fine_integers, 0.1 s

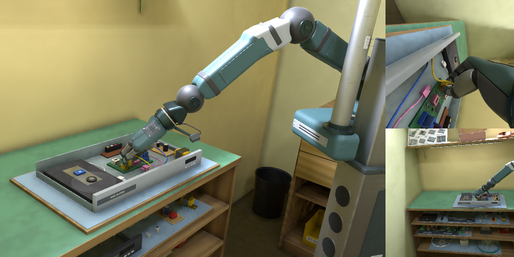R 46 743 49, 43 35 -83, -62 78 1, 4, tips 15 33 124, 16 60 125, 6 44 68. Base. Camera -882 891 490, 89 -31 -33, -29 -95 10
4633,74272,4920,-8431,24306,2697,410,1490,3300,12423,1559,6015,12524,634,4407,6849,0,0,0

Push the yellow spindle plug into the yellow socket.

4829,74403,5092,-8433,24306,2693,0,1488,3719,12320,1635,5740,12453,629,4401,6830,-4,0,3
